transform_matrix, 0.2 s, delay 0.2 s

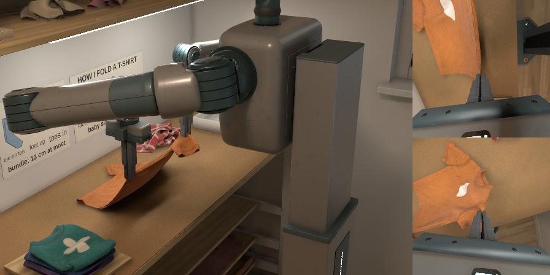R 433 -215 177, 2 3 -100, -47 -88 -3, 4. L 442 80 145, 2 0 -100, -100 0 -2, 3. Base. Camera -540 1322 892, 47 -80 -37, -87 -50 -1
right matrix: 0.881 -0.473 0.019 0.433 -0.473 -0.881 0.027 -0.215 0.004 -0.032 -0.999 0.177; gripper: 0.004
left matrix: -0.001 -1.000 0.025 0.442 -1.000 0.001 0.001 0.080 -0.001 -0.025 -1.000 0.145; gripper: 0.003
base: 0.000 0.000 0.000

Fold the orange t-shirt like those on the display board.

right matrix: 0.881 -0.473 0.007 0.453 -0.473 -0.881 0.000 -0.215 0.006 -0.003 -1.000 0.209; gripper: 0.006
left matrix: -0.002 -1.000 -0.003 0.454 -1.000 0.002 0.005 0.081 -0.005 0.003 -1.000 0.170; gripper: 0.005
